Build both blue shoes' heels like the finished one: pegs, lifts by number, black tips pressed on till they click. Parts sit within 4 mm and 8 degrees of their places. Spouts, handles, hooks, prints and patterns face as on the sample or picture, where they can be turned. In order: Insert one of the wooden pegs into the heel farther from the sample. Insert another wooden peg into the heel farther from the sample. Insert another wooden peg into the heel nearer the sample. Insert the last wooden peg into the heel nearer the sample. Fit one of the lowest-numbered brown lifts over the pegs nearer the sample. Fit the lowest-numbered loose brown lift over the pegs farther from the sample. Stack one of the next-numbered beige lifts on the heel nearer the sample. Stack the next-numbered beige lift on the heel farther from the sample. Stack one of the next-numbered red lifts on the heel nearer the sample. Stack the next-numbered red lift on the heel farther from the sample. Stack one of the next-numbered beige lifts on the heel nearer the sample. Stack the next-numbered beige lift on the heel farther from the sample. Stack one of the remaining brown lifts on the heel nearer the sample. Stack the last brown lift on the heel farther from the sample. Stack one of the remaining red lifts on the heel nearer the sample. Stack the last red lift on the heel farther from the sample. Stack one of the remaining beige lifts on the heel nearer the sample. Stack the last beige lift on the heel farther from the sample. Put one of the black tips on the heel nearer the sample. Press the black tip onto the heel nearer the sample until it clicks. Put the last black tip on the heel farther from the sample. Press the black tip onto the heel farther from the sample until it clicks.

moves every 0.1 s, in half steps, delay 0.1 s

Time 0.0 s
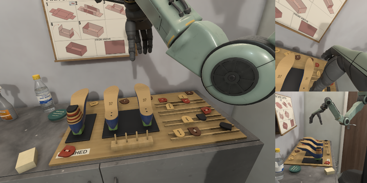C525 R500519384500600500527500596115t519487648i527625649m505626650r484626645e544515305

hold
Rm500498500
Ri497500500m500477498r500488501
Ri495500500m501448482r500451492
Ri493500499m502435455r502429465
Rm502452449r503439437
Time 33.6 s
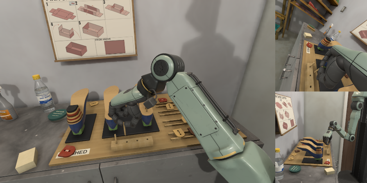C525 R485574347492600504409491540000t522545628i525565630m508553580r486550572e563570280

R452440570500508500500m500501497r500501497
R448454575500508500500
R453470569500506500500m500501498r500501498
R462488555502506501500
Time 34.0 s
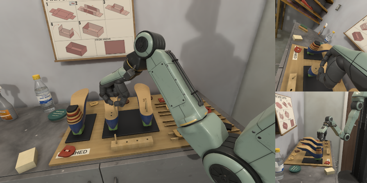C525 R476564360493600504411492545000t522545628i525565630m508553577r486551569e549565298

R474504538
R486516520
R496518509
hold
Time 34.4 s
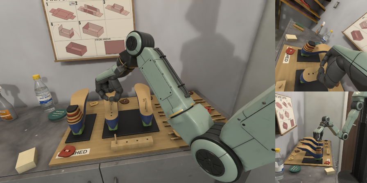C525 R469564370493600505412492547000t522545628i525565630m508554576r486551567e544562304

hold
hold
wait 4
R501504498497500501500
R502506496
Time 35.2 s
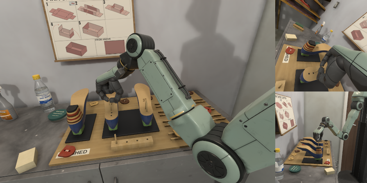C525 R469565370492600505412491547000t522545628i525565630m508554576r486551567e545562303

R501506498
R501504498
R501506498
R500508500
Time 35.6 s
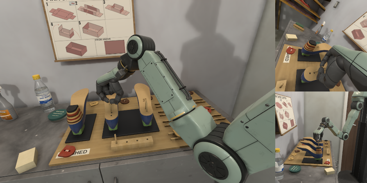C525 R469566369492600504412491547000t522545628i525565630m508554576r486551567e546562303

R500508500
R500506500
hold
hold
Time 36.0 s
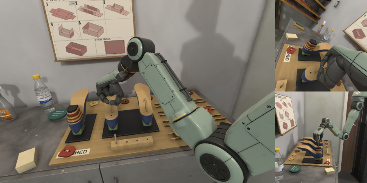C525 R469567369492600504412491547000t522545628i525565630m508554576r486551567e546563302

hold
R500498500t500501500i500499500
Rt500499500i500501500
R500496500
R500488500t500499500i500501500
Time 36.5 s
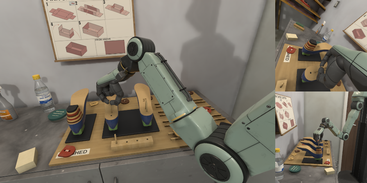C525 R469567369492600504412491547000t522544628i525566630m508554576r486551567e546563302

R500478500t500499500i500501500
R502472501t500497500i499503500
R502472501i499505500m500499505r500498504
R500482500m500499507r500497507
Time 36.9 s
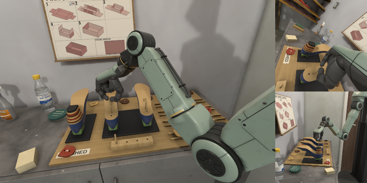C525 R469563369492600504412491547000t522543628i525568630m508554576r486551567e545562304

Rm500501508r500498509
Ri500501500m500500507r500499507
Ri500501500m500500503r500500505
Rm500500503
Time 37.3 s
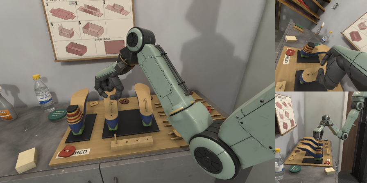C525 R469561369492600504412491547003t522540628i524572630m508553585r486548577e544561305

Rm500500503r500500502
hold
hold
Rt500503500i500497500m500500502
Rt500505500i500495500
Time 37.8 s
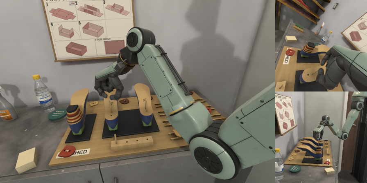C525 R469561369492600504412491547004t522540628i524573630m508553588r486548580e544561305

hold
Rt500504500i500495500
Ri500495500
Rt500503500
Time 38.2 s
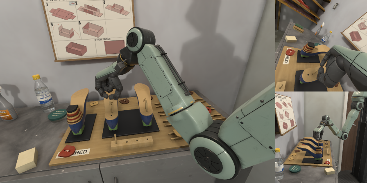C525 R469561369492600504412491547000t522545628i525567631m508553590r486548580e544561305

Rt500503500i500496500
Rt500504500
R500504500t501500500i500499500
R502512501t501502499i501497499m500500498r500500498
R502516501i501497498m500499496r500500497
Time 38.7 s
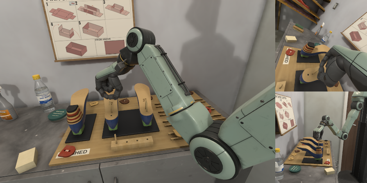C525 R469561369492600504412491547000t522548629i525564631m508553590r486548580e544561305

R500512500r500500496
R500510500t500502499m500500496r500500497
R500512500t500503498i500496498m500500497r500501497
R499516502t501506497i501494497m500500497r500501497
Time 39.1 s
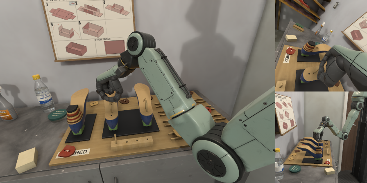C525 R470564369492600504412491547000t522548628i526563630m508552586r486548576e545562304

R499520502t501508496i501492496m500500496r500501497
R501524503r500501497
R502528501m500500496r500501497
R500530500m500500496r500501497
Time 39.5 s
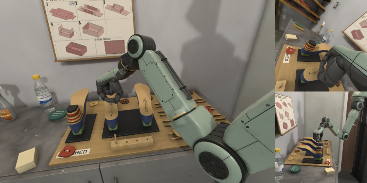C525 R469565370492600504412490547000t522548627i525562629m508552582r486550573e546562303

R500530500r500501497
R500526500m500501497
Rr500501498
R500526500
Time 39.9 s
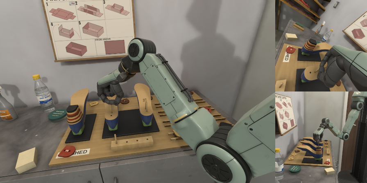C525 R470568370491599505412490547000t522548627i525562628m509553577r486551568e547563302

Rm500501499
hold
R500516500t501506498i501494498m500500501r500500501
R500502500t501500500i500502500m500500502r500498505
R500484500t500492502i498510502m500499507r500497509
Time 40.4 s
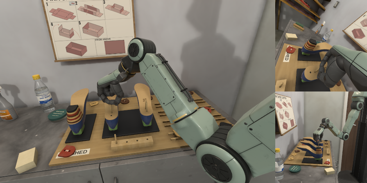C525 R470568370492600504412491547000t522548627i525562628m509554576r486552568e546563302

R500466500t500489502i498513502m499499512r500500508
R504464491500502500500r500499507
R506480477500504500500r500499505
R512510455500506500500m500500502
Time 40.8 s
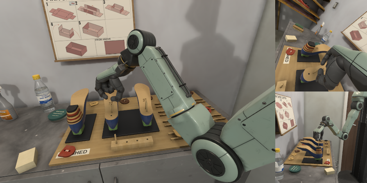C525 R470562368492600504413491548006t522538629i524575631m508553588r486549578e545562304

R517542429500512500500m500500502
R521564415501516498500m500500501
R521574415501516498500
R518574431500514500500
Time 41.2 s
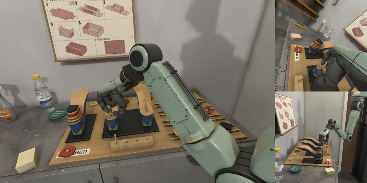C525 R473570355493600505417491555008t522537629i524575631m508553589r486548580e553567290

R512570455500510500500
R506556477500506500500
R502540490
R502524496
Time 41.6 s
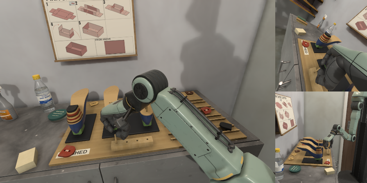C525 R476585344493600506422491562008t522537629i524575631m508553589r486548580e564571276

hold
hold
R500500500
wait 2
Rt500503500i500496500
Rt500505500i501495500
Ri501495500
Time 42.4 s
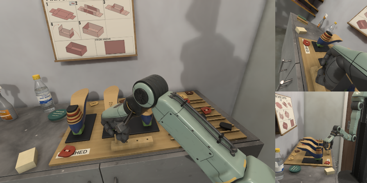C525 R477587344493600506422491562006t522538629i524574631m508553589r486548580e566571275

Rt500503500i501495500
Rt500502500i500495500
Rt500503500i500495500
Rt500503500i500495500
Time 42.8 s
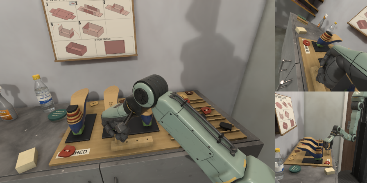C525 R477587344493600506422491562000t522542629i525568631m508553589r486548580e566571275

Rt500504500i501495500
Rt500500499i500498499
Rt501503497i501497497m500500498r500500497
Rt501504497i501496497m500500496r500500496
Ri501497498
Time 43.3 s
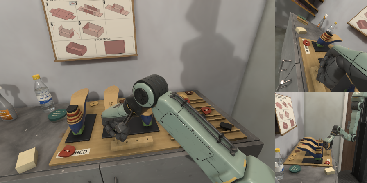C525 R477587344493600506422491562000t522543629i525565631m508553589r486548580e566571275

R500496500i500496498m500500496r500500496
R500490500m500500496
R500480500m500500496r500500497
R498470499m500500496r500501497
